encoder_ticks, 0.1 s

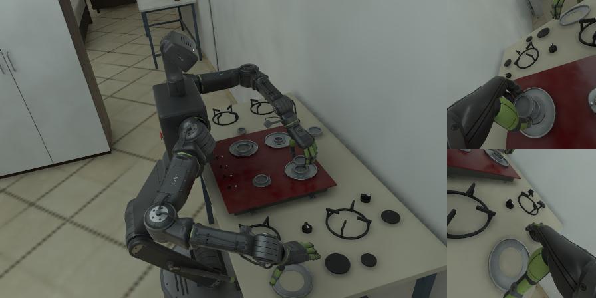R joints 111 127 -111 94 111 -66 -63, 215 -593 50, 2 1 -100, 91 41 3, 96, tips 15 -30 112, 21 124 113, 4 123 113, -13 124 110, -29 119 90. L joints 89 5 -95 90 74 -50 25, 433 -168 106, 0 0 -100, -41 91 0, 53, tips 15 -13 124, 21 -81 126, 4 -82 125, -12 -75 121, -27 -77 109. Torso joints 397. Base. Camera -53 -1255 983, 14 82 -56, 96 -24 -11
3311,3490,781,3114,3312,1295,1330,96,15,-30,112,21,124,113,4,123,113,-13,124,110,-29,119,90,3061,2100,967,3067,2891,1475,2337,53,15,-13,124,21,-81,126,4,-82,125,-12,-75,121,-27,-77,109,397,0,0,2048

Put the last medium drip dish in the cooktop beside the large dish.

3322,3486,756,3094,3315,1305,1309,96,15,-31,112,21,125,112,4,123,113,-13,124,110,-29,120,89,3053,2098,960,3068,2870,1484,2348,38,15,-32,122,21,-70,125,4,-74,124,-12,-75,121,-27,-77,109,397,0,0,2048
